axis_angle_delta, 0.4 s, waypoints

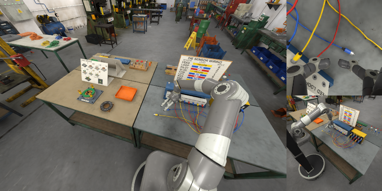R 689 55 82, 4 -4 -100, -68 74 -5, 18, tips 0 -22 157, 30 124 157, 0 20 160, -30 119 162. Base. Camera 15 179 889, 64 19 -74, 29 -96 0

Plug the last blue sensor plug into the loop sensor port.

position: -1.7 2.0 -0.9; rotation: 0.05 0.07 1.00 25.0; gripper: 1.8; thumb: 0.0 0.0 0.0; index: 0.0 0.0 0.0; middle: 0.0 0.0 0.0; ring: 0.0 0.6 -0.6
